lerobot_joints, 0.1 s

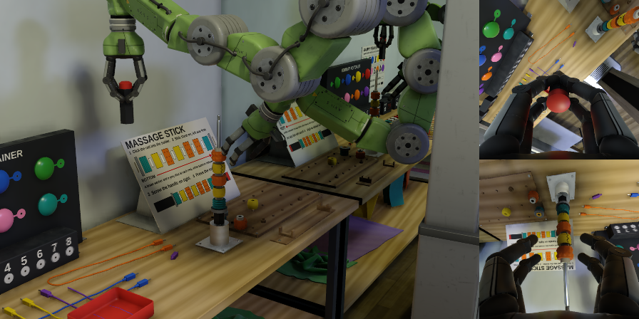R joints -16 -24 22 122 131 103 82, 467 -163 999, 61 -13 -78, 20 98 -1, 65, tips 18 -40 147, 18 41 147, -18 40 147, -18 -40 147. L joints -11 41 54 22 110 159 154, 635 88 1177, 0 0 -100, -84 -54 0, 0, tips 18 7 146, 18 -7 146, -18 -9 145, -18 6 145. Torso joints 812. Base. Camera -235 1155 1414, 45 -85 -28, -88 -47 0
{"right_j1.pos": -16.1, "right_j2.pos": -24.4, "right_j3.pos": 21.9, "right_j4.pos": 122.4, "right_j5.pos": 130.8, "right_j6.pos": 102.7, "right_j7.pos": 81.7, "right_grip.pos": 52, "right_thumb_x.pos": 18.4, "right_thumb_y.pos": -40.4, "right_thumb_z.pos": 146.6, "right_index_x.pos": 18.4, "right_index_y.pos": 41.0, "right_index_z.pos": 146.7, "right_middle_x.pos": -18.4, "right_middle_y.pos": 39.8, "right_middle_z.pos": 146.9, "right_ring_x.pos": -18.4, "right_ring_y.pos": -39.9, "right_ring_z.pos": 146.5, "left_j1.pos": -11.1, "left_j2.pos": 41.4, "left_j3.pos": 53.8, "left_j4.pos": 21.9, "left_j5.pos": 110.2, "left_j6.pos": 159.5, "left_j7.pos": 154.0, "left_grip.pos": 0, "left_thumb_x.pos": 18.3, "left_thumb_y.pos": 6.7, "left_thumb_z.pos": 146.1, "left_index_x.pos": 18.4, "left_index_y.pos": -6.7, "left_index_z.pos": 145.9, "left_middle_x.pos": -18.4, "left_middle_y.pos": -9.3, "left_middle_z.pos": 145.5, "left_ring_x.pos": -18.4, "left_ring_y.pos": 5.7, "left_ring_z.pos": 145.2, "t1.pos": 812.3, "forward.pos": 0.0, "left.pos": 0.0, "turn_left.pos": 0.0}

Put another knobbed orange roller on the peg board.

{"right_j1.pos": -15.0, "right_j2.pos": -19.9, "right_j3.pos": 24.2, "right_j4.pos": 118.8, "right_j5.pos": 130.6, "right_j6.pos": 106.4, "right_j7.pos": 77.6, "right_grip.pos": 52, "right_thumb_x.pos": 18.4, "right_thumb_y.pos": -40.2, "right_thumb_z.pos": 146.5, "right_index_x.pos": 18.4, "right_index_y.pos": 41.0, "right_index_z.pos": 146.7, "right_middle_x.pos": -18.4, "right_middle_y.pos": 40.1, "right_middle_z.pos": 146.9, "right_ring_x.pos": -18.4, "right_ring_y.pos": -40.2, "right_ring_z.pos": 146.5, "left_j1.pos": -11.1, "left_j2.pos": 41.3, "left_j3.pos": 54.1, "left_j4.pos": 21.8, "left_j5.pos": 110.1, "left_j6.pos": 159.6, "left_j7.pos": 153.9, "left_grip.pos": 0, "left_thumb_x.pos": 17.4, "left_thumb_y.pos": -2.4, "left_thumb_z.pos": 142.0, "left_index_x.pos": 21.4, "left_index_y.pos": 8.4, "left_index_z.pos": 138.7, "left_middle_x.pos": -15.4, "left_middle_y.pos": 3.7, "left_middle_z.pos": 139.5, "left_ring_x.pos": -15.4, "left_ring_y.pos": -8.3, "left_ring_z.pos": 138.2, "t1.pos": 812.3, "forward.pos": 0.0, "left.pos": 0.0, "turn_left.pos": 0.0}
